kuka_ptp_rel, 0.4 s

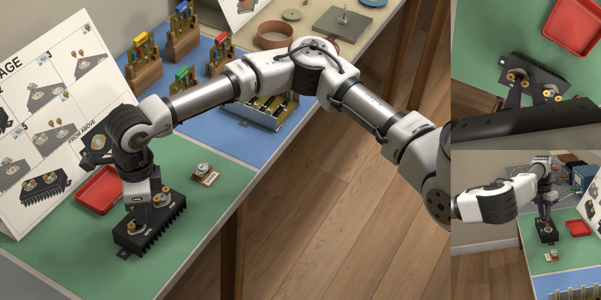R joints 14 95 -91 91 -85 89 -155, 709 293 63, 0 0 -100, 79 -61 0, 20. Torso joints 602. Base. Camera 78 721 984, 49 -51 -71, -72 -70 1

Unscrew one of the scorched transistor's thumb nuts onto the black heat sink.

PTP_REL {A1 0.00, A2 0.82, A3 0.24, A4 -0.10, A5 0.83, A6 0.26, A7 9.64}
